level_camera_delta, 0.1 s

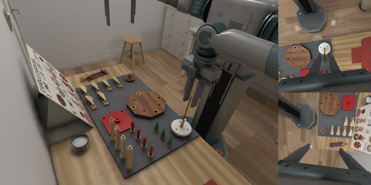R -82 278 952, 0 100 0, -88 0 -47, 128. L 223 427 500, 0 100 0, 53 0 -85, 30. Base. Camera 622, 4 62 78, 100 -6 0

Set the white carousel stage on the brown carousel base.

L501518501 B500500500
